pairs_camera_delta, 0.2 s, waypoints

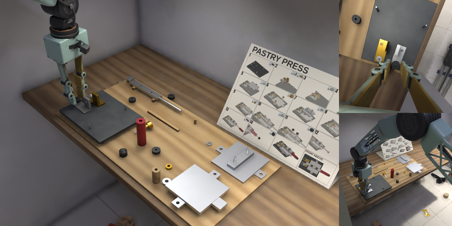R -333 -64 1373, 0 80 60, -58 49 -65, 33. Base. Camera 844, 0 -80 -60

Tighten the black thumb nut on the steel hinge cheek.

position x=+0 y=+0 z=+0 rotation rx=+0.0 ry=-16.0 rz=-12.0
